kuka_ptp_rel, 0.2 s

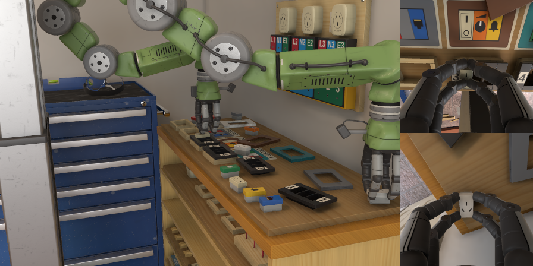R joints 28 41 0 52 143 114 49, 573 -456 45, 0 0 -100, 41 91 0, 18, tips 18 -17 146, 18 17 146, -18 17 146, -18 -17 146. L joints -17 -33 62 74 132 131 -121, 392 99 61, 0 0 -100, -1 -100 0, 0, tips 18 7 146, 18 -5 147, -18 -5 145, -18 7 145. Torso joints 818. Base. Camera -22 -1155 391, 29 92 -25, 95 -30 -2

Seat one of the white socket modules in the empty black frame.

R: PTP_REL {A1 0.12, A2 -1.78, A3 2.24, A4 2.74, A5 -2.42, A6 4.55, A7 -2.59}
R: GRIP(3.1)
L: PTP_REL {A1 0.14, A2 -1.07, A3 3.71, A4 -0.01, A5 -2.83, A6 4.29, A7 -2.01}
L: GRIP(1.6)
L: SET_thumb({thumb_x 0.0, thumb_y 10.5, thumb_z 1.6})
L: SET_index({index_x 0.0, index_y -11.8, index_z 1.7})
L: SET_middle({middle_x 0.0, middle_y -12.0, middle_z 1.3})
L: SET_ring({ring_x 0.0, ring_y 10.9, ring_z 1.6})
